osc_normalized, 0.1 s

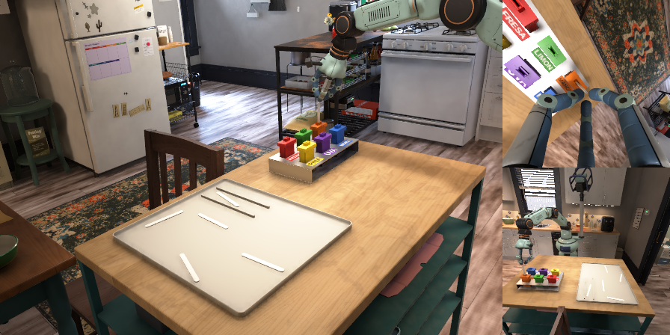R 758 -99 202, 41 0 -91, 45 -87 21, 10, tips 0 -12 146, 11 7 147, -12 7 147. Base. Camera -38 1077 574, 64 -66 -40, -74 -67 -6

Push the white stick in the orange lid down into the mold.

[0.004, 0.002, -0.023, 0.002, 0.010, -0.005, 0.97, 0.000, 0.006, 0.000, -0.006, -0.003, 0.000, 0.006, -0.003, 0.000, 0.000, 0.000, 0.000]
